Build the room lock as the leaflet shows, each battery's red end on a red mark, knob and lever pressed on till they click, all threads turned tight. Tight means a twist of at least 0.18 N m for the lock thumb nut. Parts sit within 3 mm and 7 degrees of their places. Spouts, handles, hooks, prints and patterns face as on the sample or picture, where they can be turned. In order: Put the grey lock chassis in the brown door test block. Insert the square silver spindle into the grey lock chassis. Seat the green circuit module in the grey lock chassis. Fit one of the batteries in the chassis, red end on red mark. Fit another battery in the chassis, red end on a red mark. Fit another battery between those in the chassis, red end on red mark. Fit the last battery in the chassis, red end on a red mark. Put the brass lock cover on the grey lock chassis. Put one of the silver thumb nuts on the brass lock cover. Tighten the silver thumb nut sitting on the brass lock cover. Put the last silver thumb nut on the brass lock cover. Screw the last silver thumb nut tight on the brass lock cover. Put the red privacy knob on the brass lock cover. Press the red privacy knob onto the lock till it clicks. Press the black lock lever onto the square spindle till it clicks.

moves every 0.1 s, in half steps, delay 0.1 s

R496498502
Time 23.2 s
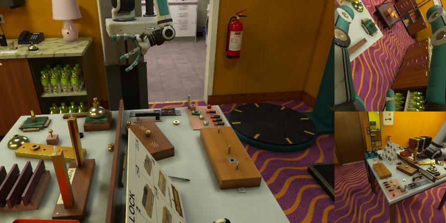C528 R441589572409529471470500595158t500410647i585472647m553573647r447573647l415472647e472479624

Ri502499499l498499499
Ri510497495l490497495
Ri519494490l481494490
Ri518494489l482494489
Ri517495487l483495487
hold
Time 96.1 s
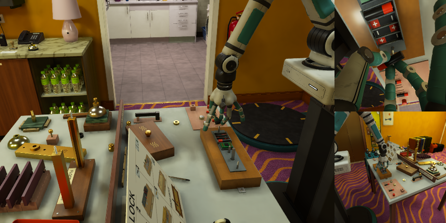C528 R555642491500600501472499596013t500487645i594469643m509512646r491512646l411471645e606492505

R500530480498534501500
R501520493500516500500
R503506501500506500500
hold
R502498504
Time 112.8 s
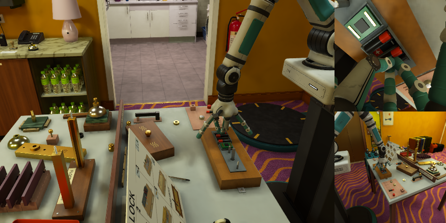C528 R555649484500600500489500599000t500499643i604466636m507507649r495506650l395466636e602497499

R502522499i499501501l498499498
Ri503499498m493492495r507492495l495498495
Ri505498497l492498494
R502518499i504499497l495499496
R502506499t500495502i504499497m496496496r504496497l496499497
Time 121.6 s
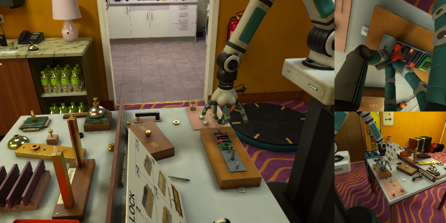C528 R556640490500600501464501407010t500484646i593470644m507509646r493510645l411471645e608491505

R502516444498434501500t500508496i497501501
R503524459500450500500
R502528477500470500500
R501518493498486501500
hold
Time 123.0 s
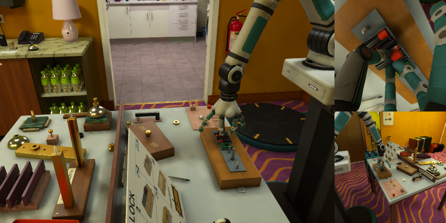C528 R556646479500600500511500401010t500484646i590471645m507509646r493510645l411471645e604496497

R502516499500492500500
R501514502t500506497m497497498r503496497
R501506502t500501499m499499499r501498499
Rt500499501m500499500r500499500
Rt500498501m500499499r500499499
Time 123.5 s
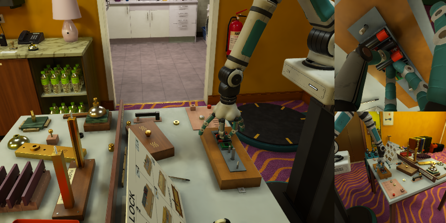C528 R556649478500600500515500401011t500485645i590471645m507511647r493511646l411471645e603497496

R502502504t500497501m501500499r499500499
Rm501500499
Rt500494501m502501499r498501499
hold
Rt500493502m502500500
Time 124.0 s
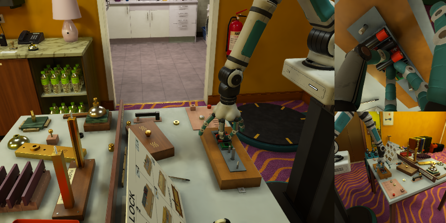C528 R556649478500600500515500401014t500485644i590471645m508512646r492513645l411471645e603497496

Rt500492503
Rt500492504
Rt500491504
hold
R503498505t500493504i523492484m501502501r499501501l476492484
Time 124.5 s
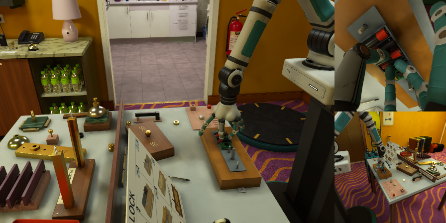C528 R556649478500600500515500401016t500484644i590471645m510512646r491513645l411471645e603497496

R503490505t500497503r498502501
R503482505t500501500i516495489m497497498r501498499l484495488
R500482509t500513493i501500499m491488492r508489493l498499498
R496486511t500524483i495502504m485480484r514481485l504501503
R497494508t500525481i494502505m485480482r515480483l504501504
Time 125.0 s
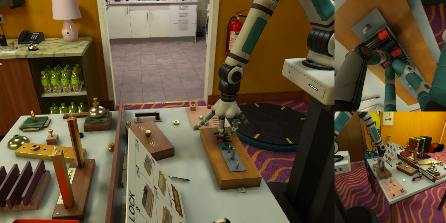C528 R556646479500600500515500401003t500491641i609465632m506506642r493508642l392465634e604496498

Rt500490508i505498496m503507506r497507506l494498494
Rm501506506r498506506
Rt500492507r499504505
Rt500500502m498500502r502499502
Rt500505500m497497500r503497500
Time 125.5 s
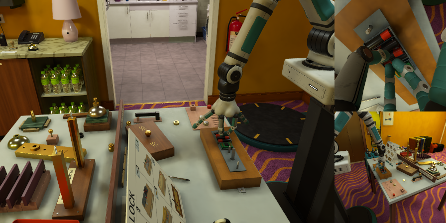C528 R556646480500600500515500401009t500486647i612463630m507509647r492509647l388464630e604495498

Rt500505500m496495500r504496499
Rt500505500m495494501r505494501l499500500
Rt500505500
Rt500505500r505496500
R502506504t500507496i499501501m492492495r509491495l502501502
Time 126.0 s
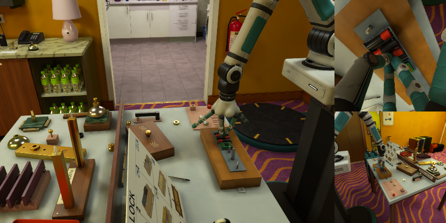C528 R556646480500600500515500401000t500492647i612463629m506505650r493505650l386463629e604495498

R502512504t500511493i494502505m489489493r511488493l506502506
R501516502t500503498i494502505m494495497r507494497l506502506
R501520502t500503498i494502505m494497497r506496497l506502505
R502528504i494502505
R504528503t500505497i494502505l501500501
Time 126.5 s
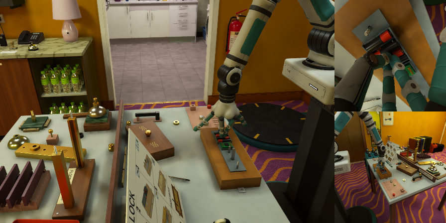C528 R555648480500600500515500401000t500491647i605466636m506500649r494501649l396467637e602497497

R504528503i496501503r505498498l498499498
Rt500504497i499500500m494501499
Ri501500499m495502499r505500498l497499498
Rt500504497i500500499
Rr504501499
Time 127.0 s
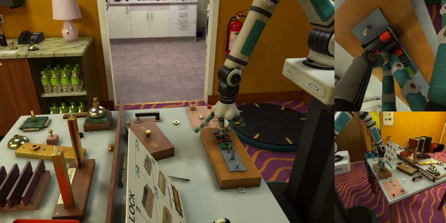C528 R555649479499600500515500401000t500490647i602467638m506499648r494500649l395466636e602498497

R503528505t500504498m495503500
R503530505t500504498m495504500
Rm495505499r504502499
R503532507t500503498m496505499r504503499
Rr504502499
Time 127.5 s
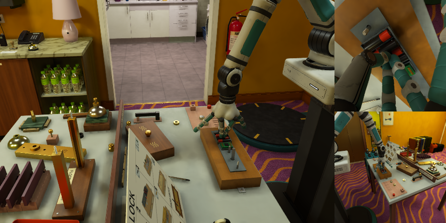C528 R556649479500600500514500401000t500489647i601467638m506499648r494500649l394466635e602498497

Rm496505500r504502499
R502528508t500503498r503502499
R502514508r503502499
R502500508r503503499
R501488511m495504500r503502498
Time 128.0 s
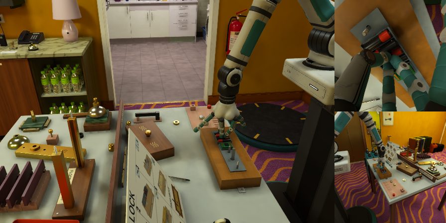C528 R555649479500600500514500401000t500489646i601467638m507501648r495501649l394466635e602498497

R500480513
R500482520
R501496526m496500499r503500498
R500508520t500513492i501500500m489490492r511489492
R502518508t500524482i499500501m482480482r518479482l501500501
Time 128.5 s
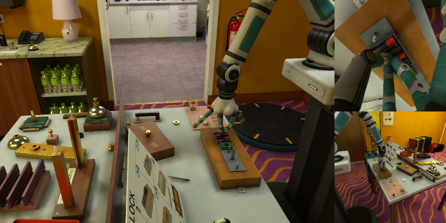C528 R555646484500600500515500401000t500492645i601467638m506505649r493503649l394466635e604495500

R501520502t500526478i495501503m480477478r520476478l505501504
R503522501t500519484i493502504m484483484r516482483l506502505
R502530504t500512490i493502504m488489489r513488489l507503505
R504532503t500506495i493502504m492494494r509494494l507503505
R504532503t500500499i493502503m496501498r504501498l507502504
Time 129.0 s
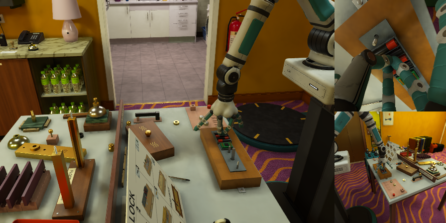C528 R555649483499600500515500401000t500493643i594469642m506501647r494500647l402468641e602497499

Rt500497501i493503503m498505501r501505501l504501502
R503530505t500497501i499501501r501506502l498499498
Ri506498498l496499497
Rt500498501i509497496
Ri508497496l497499498
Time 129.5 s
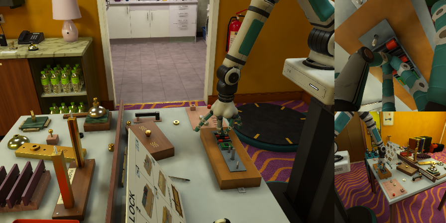C528 R555649483499600500515500401000t500490643i593470643m506501646r494500646l403469641e601498499

Ri506498496
Rl497499498
Ri503499498m498505503
Rr502506503
hold
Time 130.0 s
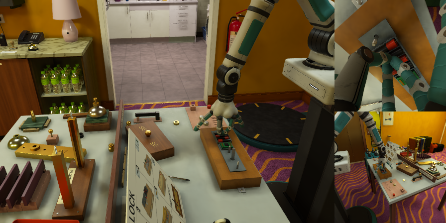C528 R555649483499600500515500401000t500489643i601467639m506501646r494499646l399468639e601498499

Rm500505502r500505502
R503520505t500497501i502500499m499503501r501505501l498499498
R503508505t500489502i506498495m507514505r493515505l493498495
R502490504t500482502i510497492m512521503r488522503l490497492
R504470503i509497492m513523502r486524503l491497493
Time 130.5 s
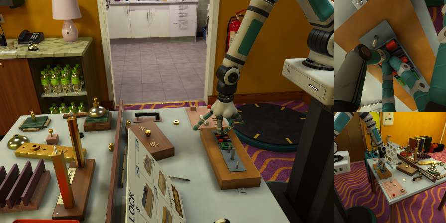C528 R555648484500600500515500401017t500479645i607465634m510509648r489509648l393466634e602497500

R504460503t500493501m509515499r493516499l494498495
R504464503t500500501m503506499r499506499
R503478501t500502501m499500500r502500499
Rt500503500m498498500
Rt500502500r502498500
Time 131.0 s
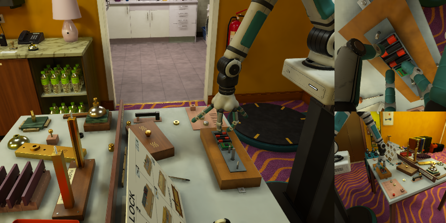C528 R555642484500600500515500401038t500474646i613463629m516522647r484522647l387464629e607493501

Rt500502500m498498500
Rr501498500
R501498502t500497500m501502499r499501499
R491490495497504508500t500494500m503505499r497504499
R478478486493510519500t500491500m505507500r495507500
R461458474486518531500t500490500m506508500r494509500
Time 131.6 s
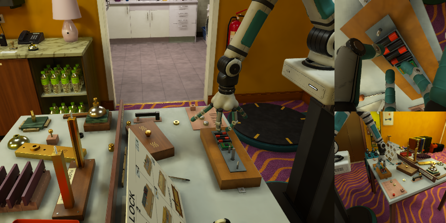C528 R553640483496600499512499401042t500471646i613463629m517523646r483523646l387464629e608492501

R447438463477524541500t500490500m506508500r494509500
R444420456472528549500t500490500m507509500r494509500
R446410457468530550500t500490500m507509500r493509500
R459416464470524540500t500489500m507510500r493509500
R472430473474516530500t500491500m506508500r494508500
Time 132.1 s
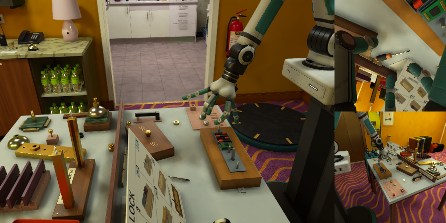C528 R538621472455588483493477403074t500455646i613463629m526536647r474536647l387464629e620484504

R480438476475514527500
R482434475473514526500
R484420475470514530500
R486414476470512530500
R494432483475510523500
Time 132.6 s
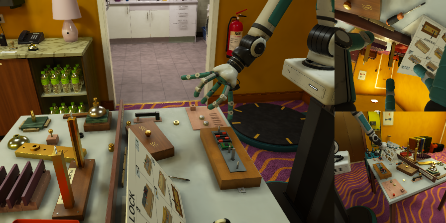C528 R532601464432567471489451413089t500448646i613463629m531542647r469542647l387464629e631479507

R498458492483506515500
R499480498
hold
hold
hold
hold
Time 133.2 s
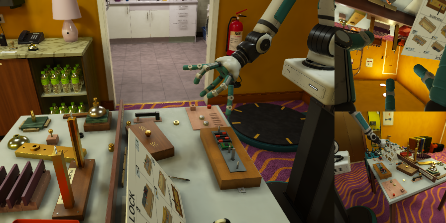C528 R530593462425557467491442419089t500448646i613463629m531542647r469543647l387464629e636477508

hold
B500497502
B499492505
B498485509
B497478514
B497471519
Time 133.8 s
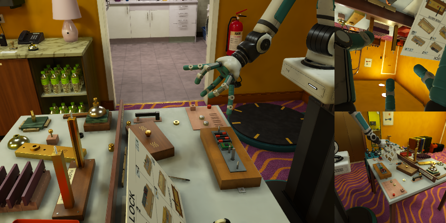C528 R532593464426557465493442419089t500448646i613463629m531542647r469543647l387464629e636477513

B497465523
B496460526
B495454529
B495449533
B495444536
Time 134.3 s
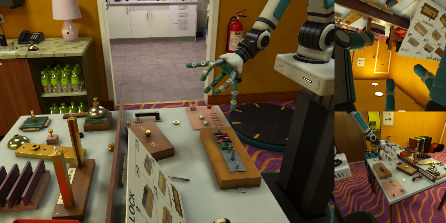C528 R537593471429557459500442419089t500448646i613463629m531542647r469543647l387464629e636477528

B495440539
B495437541
B495434543
B494431545
B494429546
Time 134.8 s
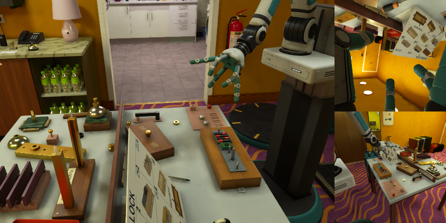C528 R544593485436557448513442420089t500448646i613463629m531542647r469543647l387464629e633477555

B494428546
B494428546
B494429547
B495430546
B495431545
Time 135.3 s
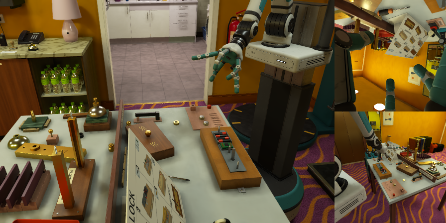C528 R550593503447557437528442424089t500448646i613463629m531542647r469543647l387464629e623477592

B495432544
B494435542
B494439539
B495443537
B496448534
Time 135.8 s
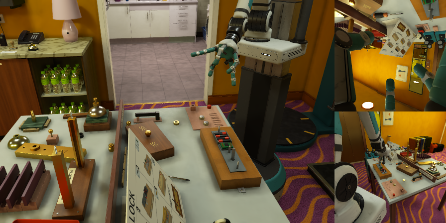C528 R551593518457557430539442428089t500448646i613463629m531542647r469543647l387464629e612477613

B496453531
B496458527
B496464524
B496470520
B497476515
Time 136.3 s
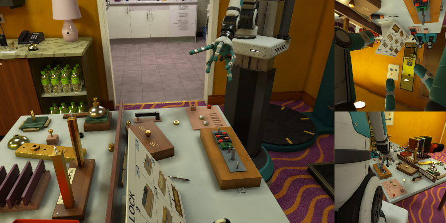C528 R551593528465557426546442433089t500448646i613463629m531542647r469543647l387464629e601477630

B498483511
B499490507
hold
B502496502
B504492505
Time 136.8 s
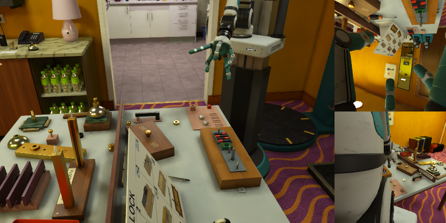C528 R551593530467557425548442434089t500448646i613463629m531542647r469543647l387464629e597477636

B507486509
B510481513
B513476517
B516471520
B518466523
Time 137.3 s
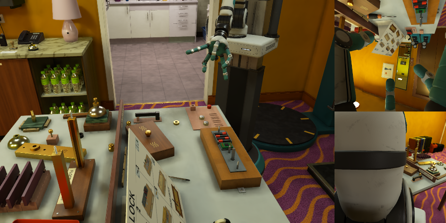C528 R546593530471557423552442437089t500448646i613463629m531542647r469543647l387464629e586477638

B521461526
B523458529
B526454532
B528450535
B530447537
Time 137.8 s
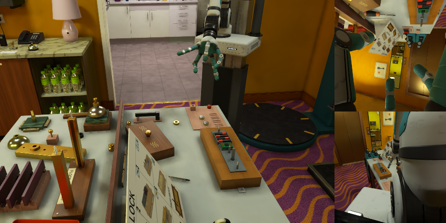C528 R536593528480557421558442443089t500448646i613463629m531542647r469543647l387464629e564477639

B531445539
B533442541
B534439542
B535438543
B536437544
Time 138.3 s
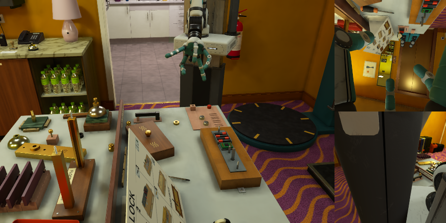C528 R523593523492557418566442453089t500448646i613463629m531542647r469543647l387464629e533477637

B536436545
B536436545
B537436545
B537437544
B535438543
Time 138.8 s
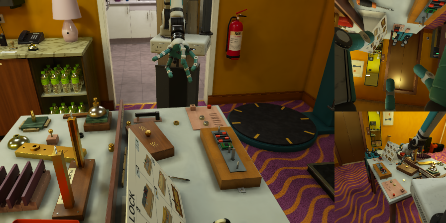C528 R511593516505557418573442464089t500448646i613463629m531542647r469543647l387464629e507477632

B534439543
B533441542
B532443540
B531445537
B529448535
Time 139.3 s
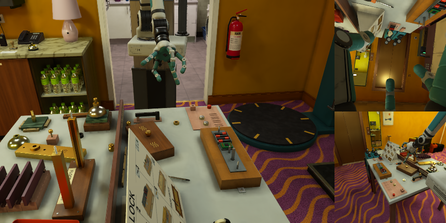C528 R500593507518557420578442475089t500448646i613463629m531542647r469543647l387464629e477477621

B527452533
B524456531
B522460528
B520465525
B517469522
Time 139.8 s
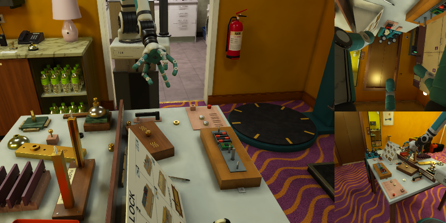C528 R492593499528557423580442485089t500448646i613463629m531542647r469543647l387464629e453477607

B514474519
B511478515
B509484511
B506489507
B503495504
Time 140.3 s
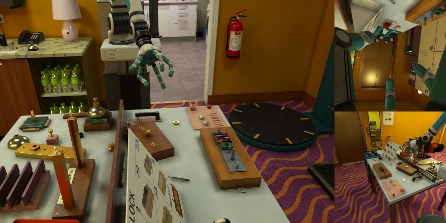C528 R489593495531557424581442490089t500448646i613463629m531542647r469543647l387464629e445477602

hold
hold
hold
hold
hold
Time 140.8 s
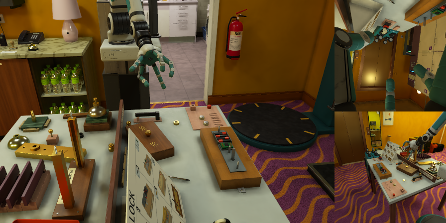C528 R489593495532557424581442490089t500448646i613463629m531542647r469543647l387464629e444477601

hold
hold
R496496500
R489484492504504498500
R480466481508508498500
R467446462513512499500
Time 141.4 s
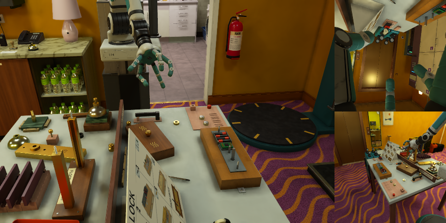C528 R487590493530559425580442486089t500447646i613463629m531542647r469543647l387464629e443477603

R455432451517518499500
R444428442521522497500
R437430441521524497500
R427440444521524497500
R422450446522526496500
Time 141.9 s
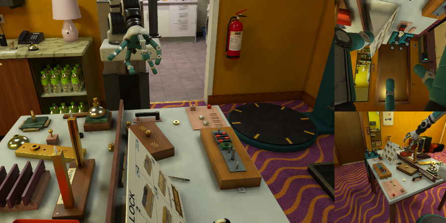C528 R472573478518572433573445460089t500447646i613463629m531542647r469543647l387464629e439476605

R422462451522526496500
R421472455521526497500
R420484460521526497500
R417492464520526495500
R417502468520526495500
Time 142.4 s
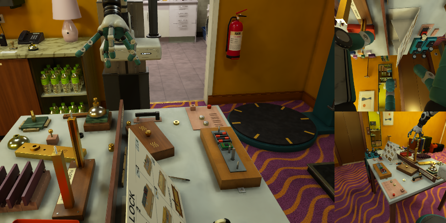C528 R453567467507583445560452436089t500447646i613463629m531542647r469543647l387464629e438478598

R415510474520528495500
R413520479520528495500
R413530484520526495500
R413540488518526496500
R413548490518526496500
